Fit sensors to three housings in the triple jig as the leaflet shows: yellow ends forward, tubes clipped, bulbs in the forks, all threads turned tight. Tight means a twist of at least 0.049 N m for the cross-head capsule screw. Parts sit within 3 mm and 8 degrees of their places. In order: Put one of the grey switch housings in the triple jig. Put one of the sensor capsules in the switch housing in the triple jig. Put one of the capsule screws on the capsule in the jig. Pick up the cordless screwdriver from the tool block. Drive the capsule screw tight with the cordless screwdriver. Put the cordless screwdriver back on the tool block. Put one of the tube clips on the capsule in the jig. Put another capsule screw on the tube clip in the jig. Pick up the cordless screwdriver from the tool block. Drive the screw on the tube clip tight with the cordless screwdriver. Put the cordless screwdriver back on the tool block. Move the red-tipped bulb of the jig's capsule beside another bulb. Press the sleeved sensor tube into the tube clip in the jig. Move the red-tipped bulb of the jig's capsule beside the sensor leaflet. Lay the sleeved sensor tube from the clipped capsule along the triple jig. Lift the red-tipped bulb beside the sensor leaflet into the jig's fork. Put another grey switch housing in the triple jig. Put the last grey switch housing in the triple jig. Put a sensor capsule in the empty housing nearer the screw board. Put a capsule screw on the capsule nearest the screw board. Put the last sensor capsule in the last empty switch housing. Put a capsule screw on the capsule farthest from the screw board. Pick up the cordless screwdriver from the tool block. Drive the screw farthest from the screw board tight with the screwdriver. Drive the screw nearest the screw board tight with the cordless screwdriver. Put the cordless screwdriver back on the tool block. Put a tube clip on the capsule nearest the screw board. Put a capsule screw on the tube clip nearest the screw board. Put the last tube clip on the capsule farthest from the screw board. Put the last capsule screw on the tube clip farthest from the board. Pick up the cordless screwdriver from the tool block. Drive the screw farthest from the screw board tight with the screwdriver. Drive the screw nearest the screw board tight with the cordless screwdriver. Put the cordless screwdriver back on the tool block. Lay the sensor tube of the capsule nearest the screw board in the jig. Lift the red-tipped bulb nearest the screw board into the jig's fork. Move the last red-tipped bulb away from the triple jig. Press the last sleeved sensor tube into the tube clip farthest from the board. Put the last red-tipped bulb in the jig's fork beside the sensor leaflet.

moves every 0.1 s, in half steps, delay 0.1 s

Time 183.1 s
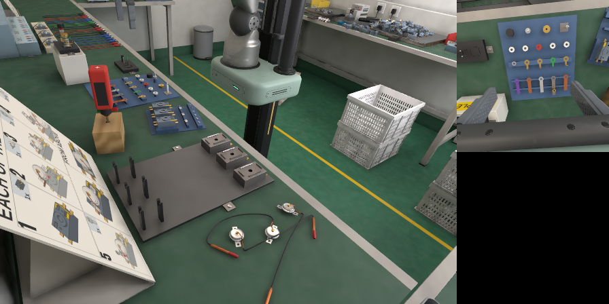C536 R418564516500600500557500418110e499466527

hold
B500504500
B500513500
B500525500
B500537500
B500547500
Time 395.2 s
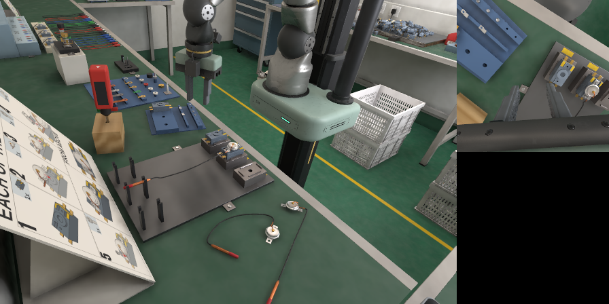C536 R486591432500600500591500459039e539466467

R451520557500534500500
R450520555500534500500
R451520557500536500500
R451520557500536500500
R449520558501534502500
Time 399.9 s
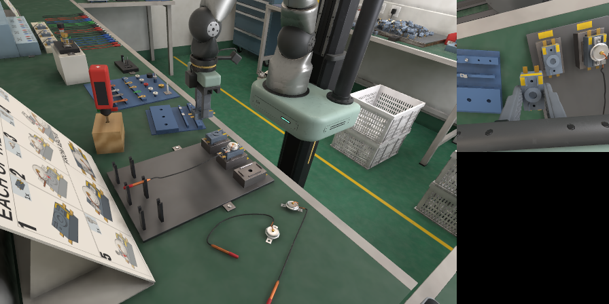C536 R492598425499600500547500412030e538468459

R568496422500494500500
R568496422499492498500
R566496424499492498500
R566496424500492500500
R565504425500492500500
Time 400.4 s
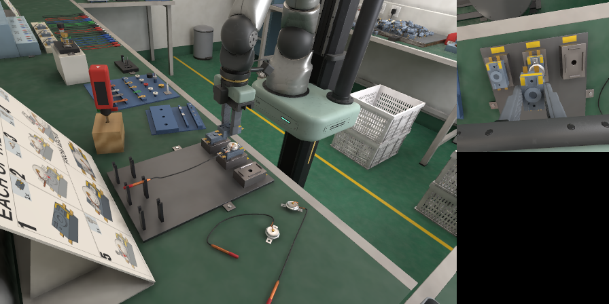C536 R511596404500600500553500415030e545469453

R555528438500494500500
R540550454497496500500
R521554475497498500500
R506544492
R502524499
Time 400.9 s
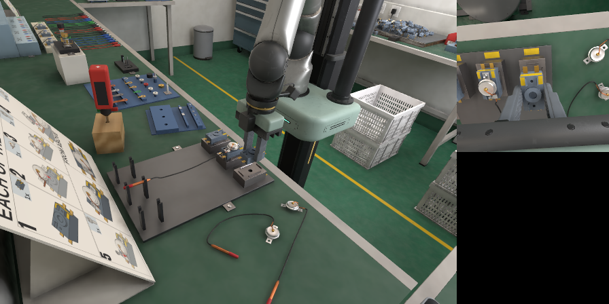C536 R524605389499600500557500418030e547474440

hold
R498500501
hold
hold
hold
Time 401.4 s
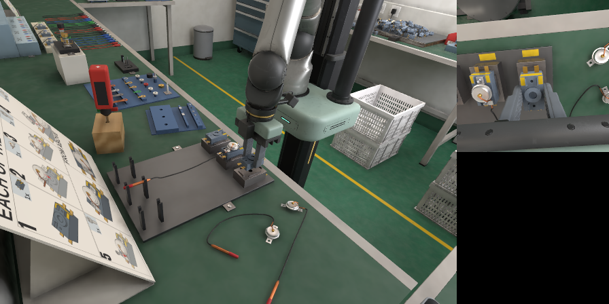C536 R524608389500600499557500418030e546476438

R501508502
R501516502500498500500
R500518500
R500516500
R500514500
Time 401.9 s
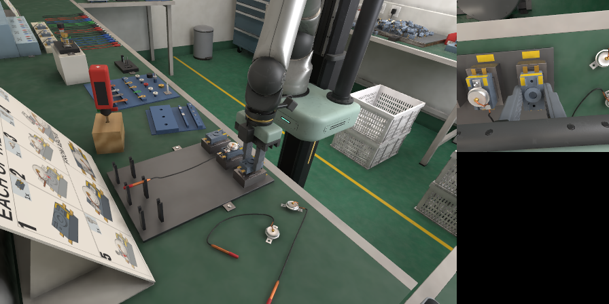C536 R525611390500600499558500419030e545477436

R500514500
hold
hold
hold
R500502500500500500512
hold
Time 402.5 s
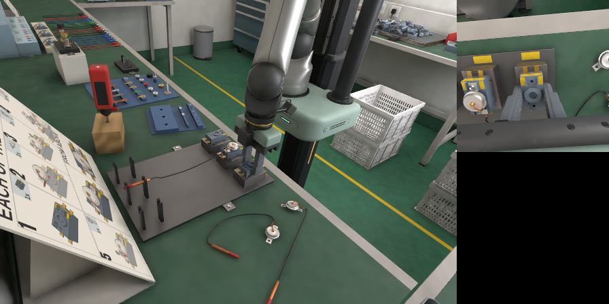C536 R525614389500600499558500419030e544478434

hold
R500500500
R500490500
R500476500
R500456500
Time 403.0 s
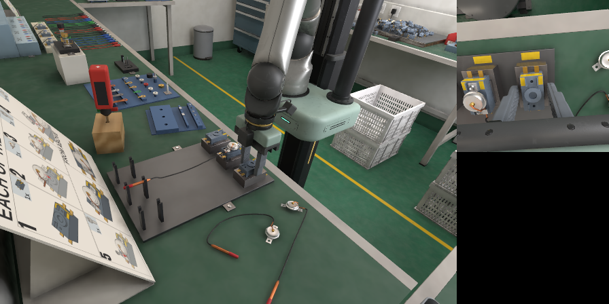C536 R525613389500600499558500419042e544478435

R502434499500496500500
R506438495500488500500
R509468489500476500500
R511494485500466500500
R513502484502464499500
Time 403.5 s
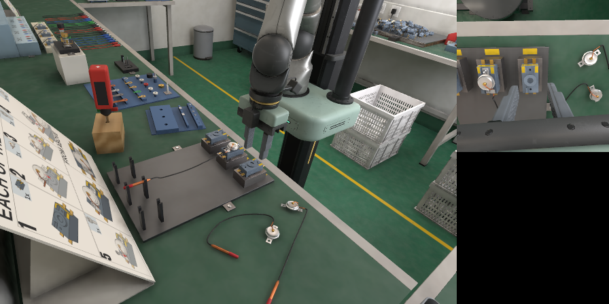C536 R526600388499600499566499425042e547472444

R513504484502466499497
R513504484500464500497
R514504486500464500500
R514504486500466500500
R511504485500466500500
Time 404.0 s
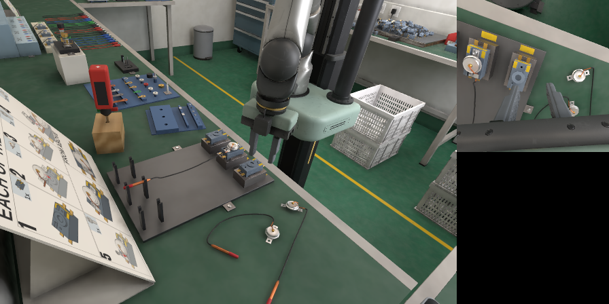C536 R530601384500600500587500452039e546474441

R513504484500464500500
R513504484500464500500e502506490
R513504484500466500500
R513504484500466500500
R511504485500466500500
